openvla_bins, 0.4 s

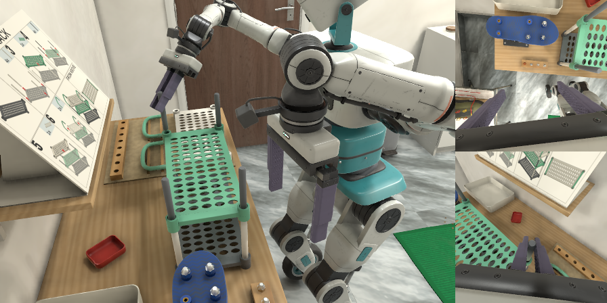R -204 -132 1082, -47 88 -1, -70 -37 61, 15. L 116 95 638, 5 83 56, -39 -50 77, 128. Base. Camera 786, -5 -83 -56

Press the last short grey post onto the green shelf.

129 141 137 128 128 128 0 128 128 128 128 128 128 255 128 128 128
